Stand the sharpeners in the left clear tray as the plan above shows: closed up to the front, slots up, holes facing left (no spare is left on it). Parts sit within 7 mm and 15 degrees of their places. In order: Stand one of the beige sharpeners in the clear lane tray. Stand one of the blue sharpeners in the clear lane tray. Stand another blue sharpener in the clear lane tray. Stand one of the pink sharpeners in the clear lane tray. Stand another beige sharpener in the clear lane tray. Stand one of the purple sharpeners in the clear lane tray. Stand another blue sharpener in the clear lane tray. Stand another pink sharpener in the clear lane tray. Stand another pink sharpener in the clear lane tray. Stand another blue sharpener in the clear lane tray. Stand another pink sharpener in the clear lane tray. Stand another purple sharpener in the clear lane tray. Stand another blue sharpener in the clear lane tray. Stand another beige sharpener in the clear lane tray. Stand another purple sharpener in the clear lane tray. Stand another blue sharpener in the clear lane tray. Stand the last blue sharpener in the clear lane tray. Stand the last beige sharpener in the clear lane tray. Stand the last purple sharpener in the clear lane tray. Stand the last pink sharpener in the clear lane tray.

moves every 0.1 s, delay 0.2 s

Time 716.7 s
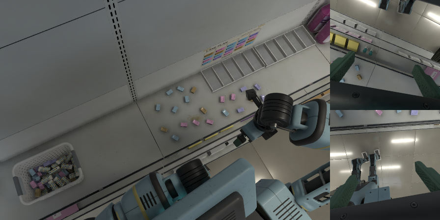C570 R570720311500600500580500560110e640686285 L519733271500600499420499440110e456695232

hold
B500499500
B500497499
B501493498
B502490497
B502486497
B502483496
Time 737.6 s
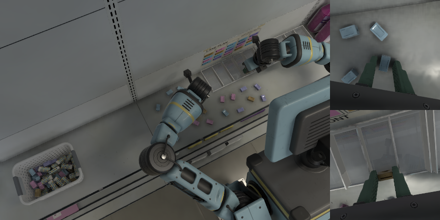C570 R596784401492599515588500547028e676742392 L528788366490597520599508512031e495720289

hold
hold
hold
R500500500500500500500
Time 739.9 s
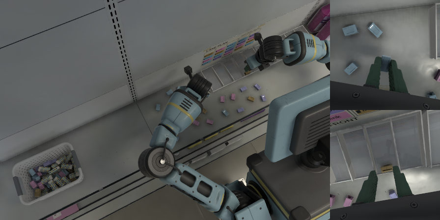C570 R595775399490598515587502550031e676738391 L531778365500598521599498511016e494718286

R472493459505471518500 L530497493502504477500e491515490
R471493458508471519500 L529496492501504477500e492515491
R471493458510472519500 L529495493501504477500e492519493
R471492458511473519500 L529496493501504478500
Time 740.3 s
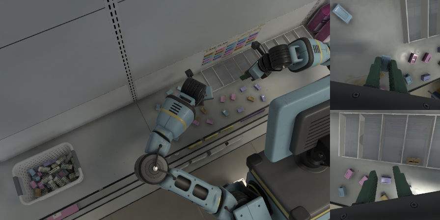C570 R585770385465593512563514576031e678741392 L544777362532592521594466506016e490724282

R471491458513474520500 L529495493502504478500
R473492460514477520500 L527495493501504478500
R479493469512483516500 L522495494501504482500
R487496480508489510500 L516497495501503487500
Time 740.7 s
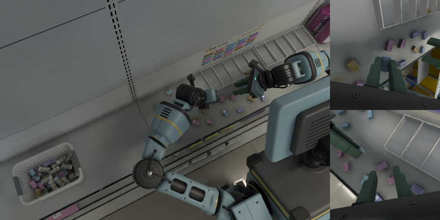C570 R573767367436577507523511597031e676746392 L556774359561577520578438500016e487733279

R494498490504494505500 L509499497
L503500500500500498500
hold
hold
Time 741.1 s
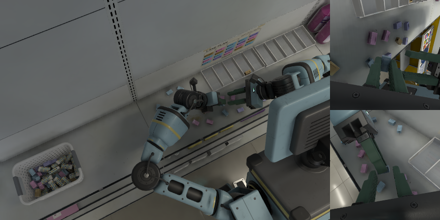C570 R566765357424564503504500600031e674750392 L564773357576563518564423497016e486739278

R497504499500501500513
R493508498
R489513498
R487515499
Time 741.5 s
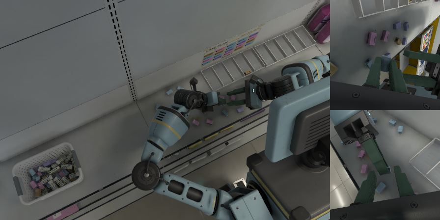C570 R566766357423564503504500600042e673750392 L564773357576563518564423497016e486739278

R488512499
R492508500
R496504500
hold
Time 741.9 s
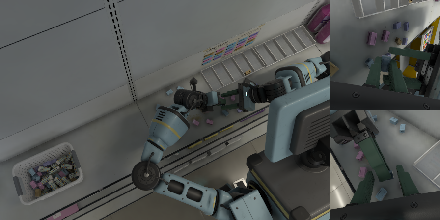C570 R561771356423564503504500600044e669753391 L564773357576563518564423497016e486739278

hold
hold
R500500500500500500481
hold
hold
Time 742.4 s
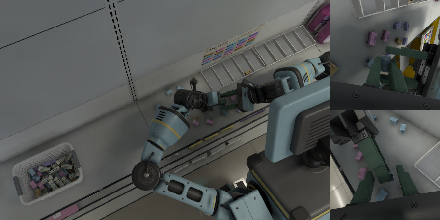C570 R560771356423564503504500600042e668754391 L564773357576563518564423497016e486739278

hold
hold
R500500500500500500495
hold
hold
L500500500500500500515
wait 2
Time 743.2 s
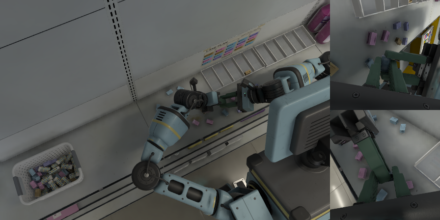C570 R560771356423564503504500600028e668754391 L564773357576563518564423497016e486739278

hold
L496497499
L490491497
L481485495501501500500
L473480493502502501500
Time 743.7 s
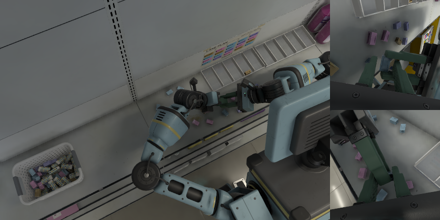C570 R560772356423564503504500600028e668754391 L563773357576563518564423497031e486739278

R500501504497503497500 L469482494508508506500
R499503510493508492500 L468492496517518513500
R498504516489514487500 L468502499524527518500e500499500
R498506521487520483500 L468508500527533520500e501498503
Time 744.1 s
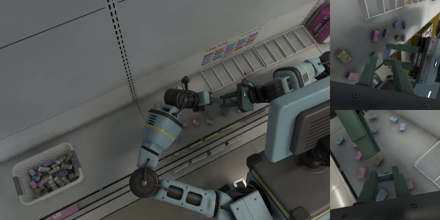C570 R560772357424565504506501600028e668754391 L553765354574564518567426490031e485738273

R498506524486524480500 L468510500528537521500
R499506525487526480500 L468510500527539522500
R499506525489528481500 L468510501525541521500
R499505525492529481500 L468509501523542520500
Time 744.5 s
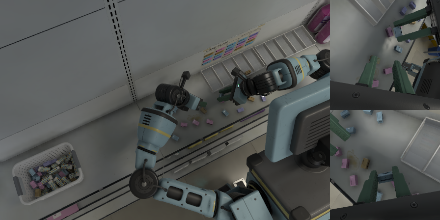C570 R559774365443582508534515593028e660748390 L539767354562577514564460435031e485738273

R499504524494528481500 L468509500520543520500e501500504
R499504523496528482500 L468509500518545520500e502496506
R499503518498523486500 L468508501516546519500
R500501512499515492500 L468508501513547518500
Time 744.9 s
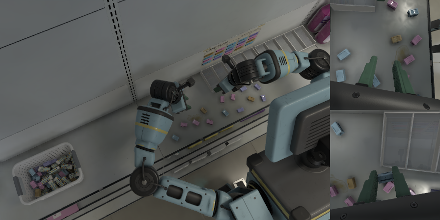C570 R559777376474596513573511568028e647741386 L525772355545589510517502401031e485739275

R501502506500507496500 L467510500510548517500
R500500503 L467508500509548517500
L468507500507549516500e501497503
R500500500500500500500e501498500 L468507500504549516500e501496504
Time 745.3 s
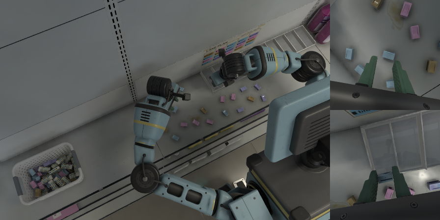C570 R559778382492599515588500548028e639738382 L511775355525597505448518417031e486739278

L471506501501544514500e502498504
L478504501500534510500
L486505500499522506500
L494502500
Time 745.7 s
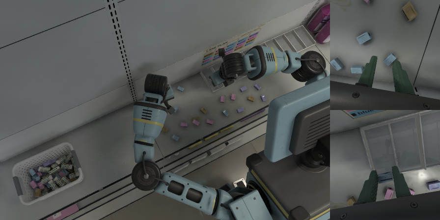C570 R559777382492598515588500547028e639737382 L497778356506600501404506471031e487738280

L499500500500502501500
hold
hold
R499503500 L502504501
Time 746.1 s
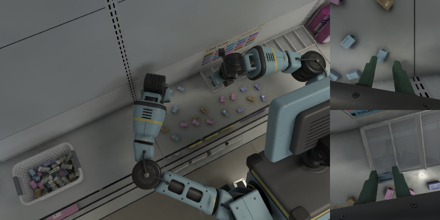C570 R559778382492599515588500548028e639738382 L494779356500600500400500491031e487738280

R499508500 L505508502
R499514499 L505513502
R500517499 L504516502500501500500
R501517498 L502517501
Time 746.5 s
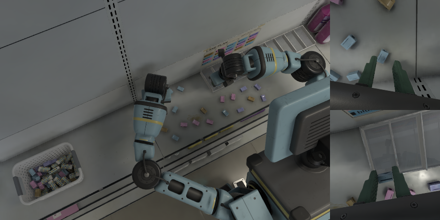C570 R558779382492599515588500548028e639738382 L495781356500600500400500491031e487739280

R501515498 L501515500
R501509499 L500509500
R501505500 L500504500
hold
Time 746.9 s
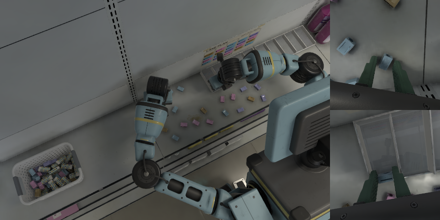C570 R559786381492599515588500548028e639742382 L496788357500600500400500491031e486742280

R500501500
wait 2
R500501500500500500510 L499500500500500500482
R500501500500500500503
L500500500
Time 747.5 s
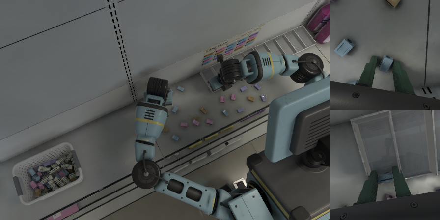C570 R559787381492599515588500548028e640743383 L496789357500600500400500491031e486742280

hold
hold
L500500500500500500496
hold
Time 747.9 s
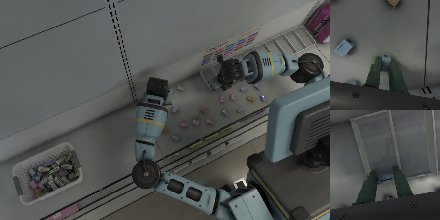C570 R559787381492599515588500548031e640743383 L496789357500600500400500491016e486742280

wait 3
R500493500 L500492500
R500485500 L501484500
R500476499 L508477500501500497500
R500471499500499501500 L518476500501500494500
R501473496500495503500 L535482500501500488500
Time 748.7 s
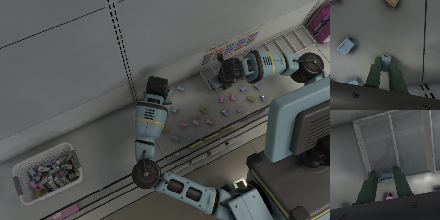C570 R559785381492599515588500548031e639741382 L496785357500600500400500491016e487741280

R503480492500489506500 L551491501501501481500e501501504
R504488487501480511500 L560496502501501478500
R506492482502472515500 L562496502502501477500
R507494478504469518500 L562496501502501477500
